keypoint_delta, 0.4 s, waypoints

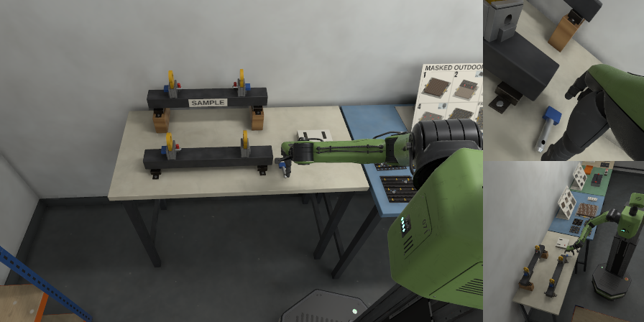R 188 953 783, 1 100 5, -11 -5 99, 61, tips 15 -5 125, 15 98 126, 6 44 74, -10 40 66. Base. Camera 1006, 1 77 64, 100 -2 0

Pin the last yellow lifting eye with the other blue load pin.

R498539505499496493500503485t500500500m500500500r499501500 B500500500
